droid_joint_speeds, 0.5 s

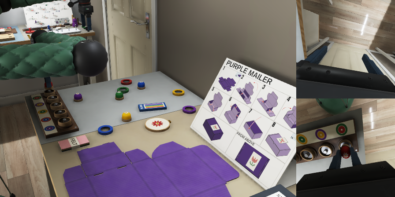R joints 92 28 -96 131 -92 85 -77, 499 31 75, 0 0 -100, 0 100 0, 28. L joints 100 58 -89 95 95 -98 37, 810 416 232, 0 0 -100, 0 100 0, 110. Torso joints 549. Base. Camera 321 -1417 647, 39 81 -43, 90 -44 -1

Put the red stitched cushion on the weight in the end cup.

[-0.03, 0.00, -0.03, 0.00, -0.05, -0.01, 0.01, 0.78, 0.00, 0.00, 0.00, 0.00, 0.00, 0.00, 0.00, 0.00, 0.000, 0.000, 0.000, 0.000]
